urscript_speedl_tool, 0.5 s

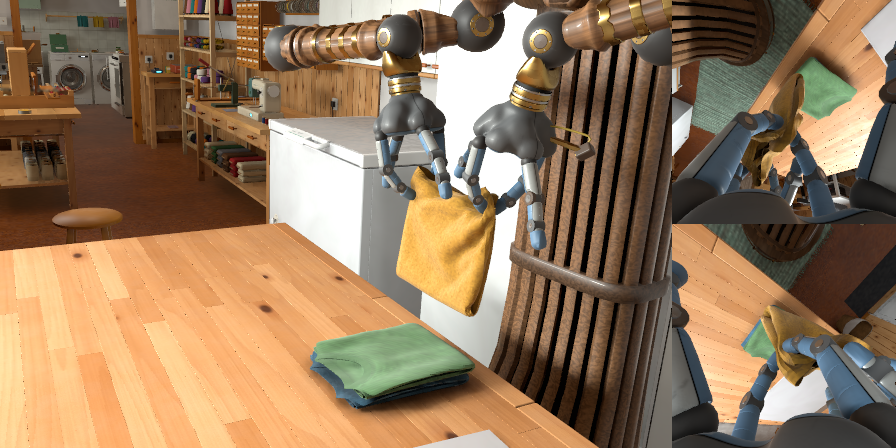R 159 294 1220, 16 97 -18, 29 -22 -93, 195, tips 0 -142 158, 12 -1 176, 0 120 173, -12 1 175. L 267 283 1097, -19 96 21, 26 25 -93, 195, tips 0 151 152, 13 -1 178, 0 -121 173, -10 1 176. Base. Camera 1440, 1 28 96, 100 -3 0

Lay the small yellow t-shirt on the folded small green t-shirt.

speedl(in_tool([0.001, 0.006, 0.002, 0.01, 0.00, 0.00]), a=5) # right
rq_move(0) # right
set_thumb([0.000, 0.000, 0.000]) # right
set_index([0.000, 0.000, 0.000]) # right
set_middle([0.000, 0.000, 0.000]) # right
set_ring([0.000, 0.000, 0.000]) # right
speedl(in_tool([0.002, 0.006, -0.001, 0.01, 0.00, 0.00]), a=5) # left
rq_move(0) # left
set_thumb([0.000, 0.000, 0.000]) # left
set_index([0.000, 0.000, 0.000]) # left
set_middle([0.000, 0.000, 0.000]) # left
set_ring([0.000, 0.000, 0.000]) # left
set_base([0.002, 0.083, 0.003])
